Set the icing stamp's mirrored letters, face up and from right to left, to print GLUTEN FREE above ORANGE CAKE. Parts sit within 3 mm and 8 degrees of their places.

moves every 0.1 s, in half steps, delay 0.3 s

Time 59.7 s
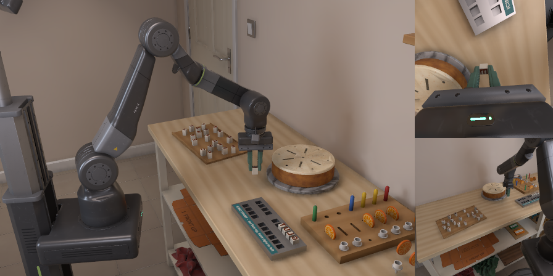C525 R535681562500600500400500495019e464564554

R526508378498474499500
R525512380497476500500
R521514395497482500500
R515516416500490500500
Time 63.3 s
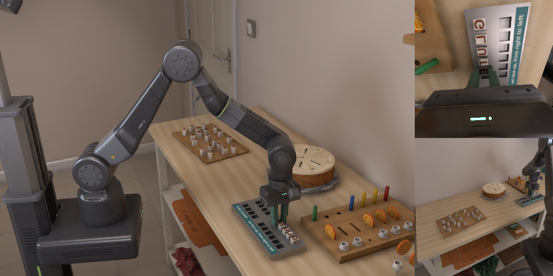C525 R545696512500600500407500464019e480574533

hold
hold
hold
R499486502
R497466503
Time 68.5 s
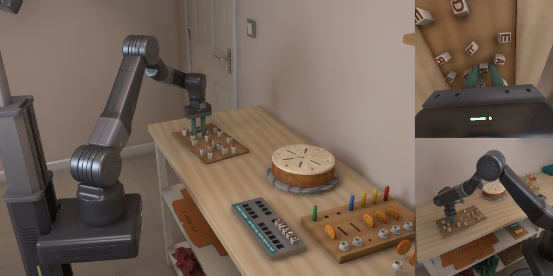C525 R483695678500600500407499463027e440585614

hold
R498500499500500500493
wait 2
R500476497
R501456496
R503448487
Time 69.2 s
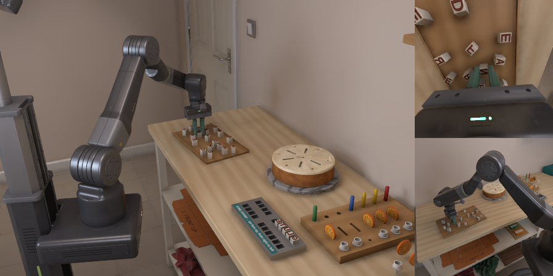C525 R483695679500600500407500463019e440585615

R508456472501504498500
R520468441500516500500
R532476412500530500500
R540482393500548500500
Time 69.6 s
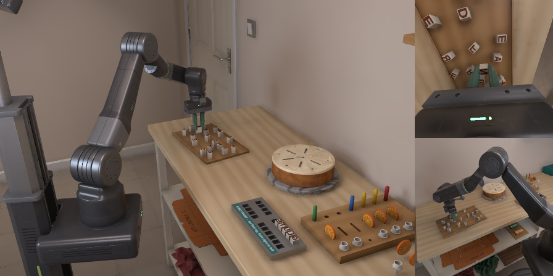C525 R484686676500600500407500464019e439580610

R542484384500564500500
R544488383500570500500
R544490383498572499500
R542492381497572500500
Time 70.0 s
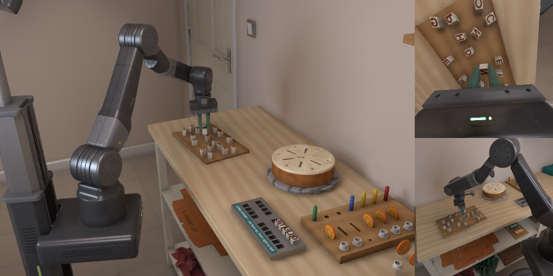C525 R492682655500600501400500497019e442571597

R543494380499572502500
R545494381500572500500
R544496383498572499500
R542496381498572499500
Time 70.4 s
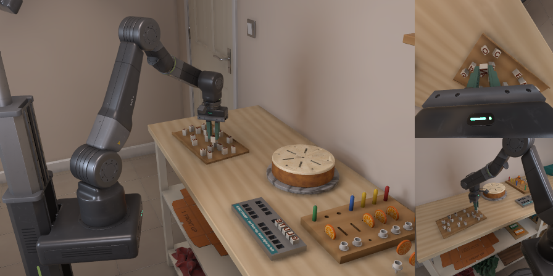C525 R501681630499600500413499549019e445564584

R542496381498574499500
R542498381500574500500
R544498383500572500500
R545500381498572499500
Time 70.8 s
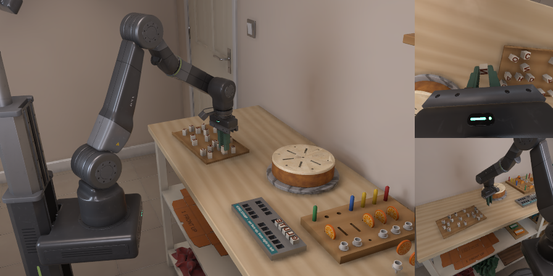C525 R511680604500600500451500587019e449561572

R545500381498572499500
R542500381500572500500
R542502381500572500500
R544504383497572500500
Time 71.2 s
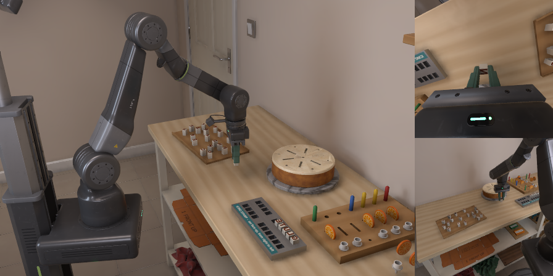C525 R520681579500600500503500600019e454560562

R544504383497572500500
R544504383498572499500
R542506384498572499500
R541510386498568499500
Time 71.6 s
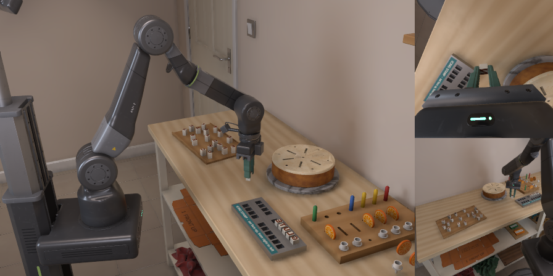C525 R530681554499600500554500584019e461561552

R541512389498562499500
R534514403500546500500
R527514424500526500500
R518516450498512499500
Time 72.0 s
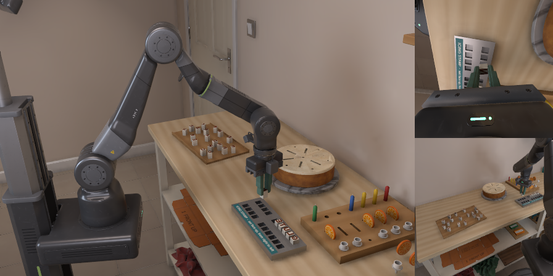C525 R539684529500600500588500547019e469566541

R508518472
R503510490
R500502497
hold
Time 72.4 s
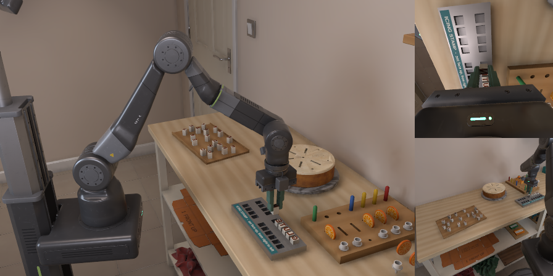C525 R543688517500600500594500535019e475569536

hold
hold
hold
R496498505
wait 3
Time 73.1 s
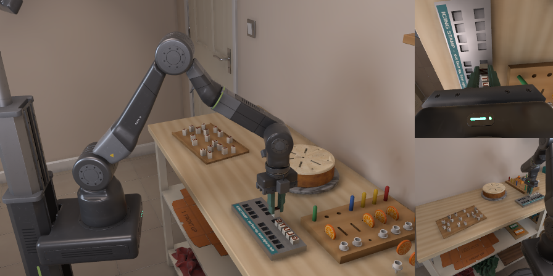C525 R544688517500600500593500536019e475570536

hold
R499504502
R499508502
R497510500
R498510499
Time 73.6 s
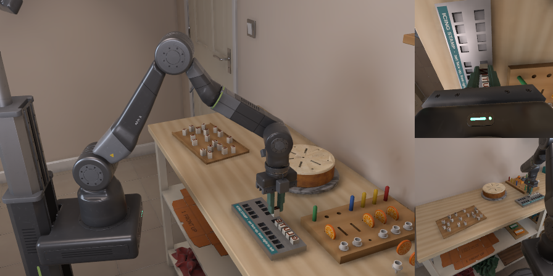C525 R543688517500600500593500536019e475570536

R498510499
R499510502
R499510502
R497510500
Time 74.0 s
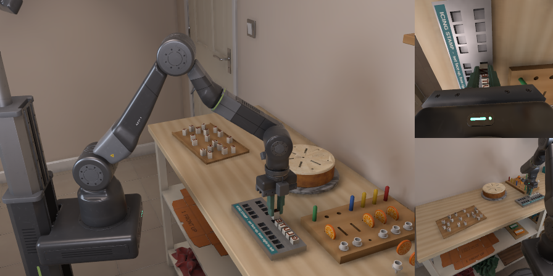C525 R543691517500600500593500536019e476571536

R497510500
R497510500
R499510502
R500510500
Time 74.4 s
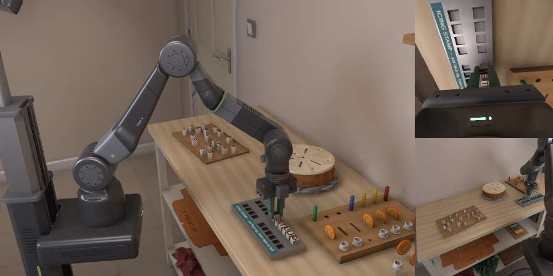C525 R543693517500600500593500536019e477572536

R497508500
R497504500
hold
hold
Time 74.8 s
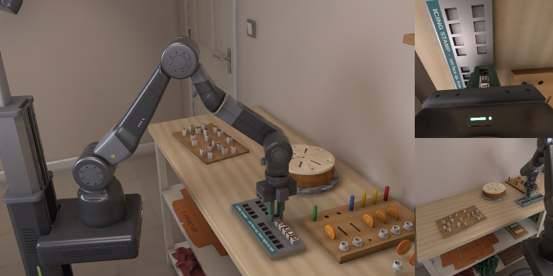C525 R543696517500600500593500536019e479573536

R500500500500500500510
R500500500500500500508
hold
R497500500
R497492500
R497474500
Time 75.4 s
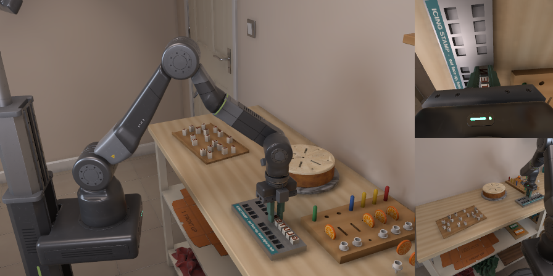C525 R543696517500600500593500536029e479573536

R494462510
R485462537
R476470569500496500500
R467478595500490500500
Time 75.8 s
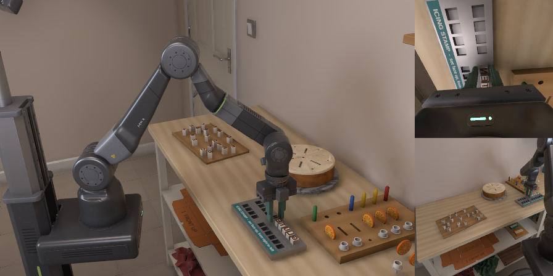C525 R543693517500600500593500536027e476571536

R460482613500486500500
R457486620500484500500
R457488620501482498500
R457490620503482500500
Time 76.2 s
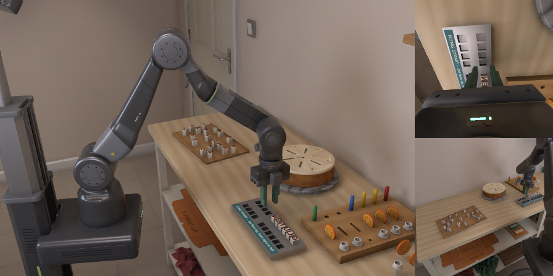C525 R538687533500600500592500540027e469566545

R457492620502482501500
R457494620500482500500
R457496620500482500500
R457496620502482501500
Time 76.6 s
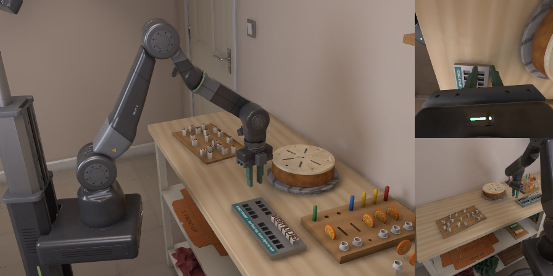C525 R529685559500600500586500552027e461562556

R458498619502482501500
R458498619502482501500
R457498620503482500500
R457500620503482500500
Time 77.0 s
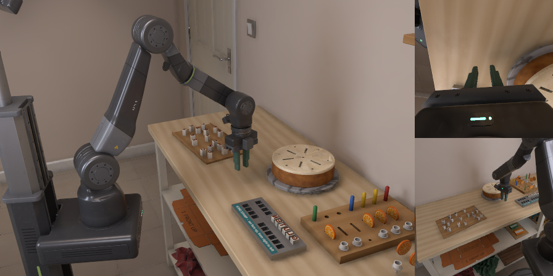C525 R520684585500600499578501563027e455562568

R457500620500484500500
R458502619500484500500
R456502617503482500500
R456504617503482500500
